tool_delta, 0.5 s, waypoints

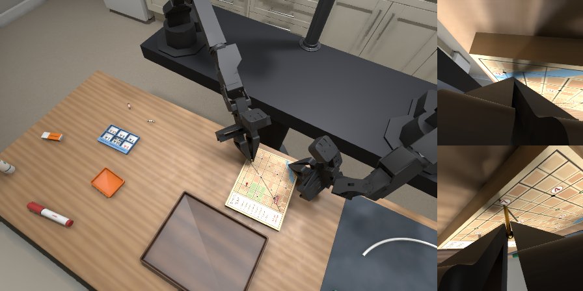R 88 568 285, 28 68 -68, 92 2 40, 4. L 201 580 267, -54 63 56, -72 0 -70, 0. Camera 610, -1 87 50, 100 1 0

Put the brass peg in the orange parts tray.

R480499485500496500496
